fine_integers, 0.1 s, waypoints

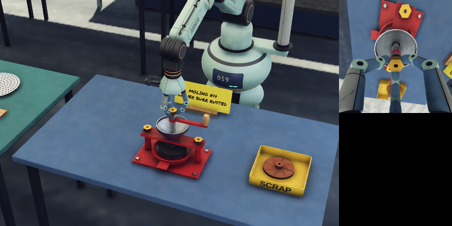R 625 -67 1009, 0 0 -100, -96 29 0, 27, tips 0 -21 145, 19 11 146, -19 10 146. Base. Camera 2041 475 2047, -77 -30 -57, -36 93 0
62484,-6689,100897,-18752,25182,-26,2708,0,-2149,14547,1904,1077,14559,-1851,1046,14575,0,0,0

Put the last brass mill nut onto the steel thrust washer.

62482,-6706,100600,-18751,25276,-9,1241,0,-1180,14157,573,364,13931,-451,239,13859,27,34,-3
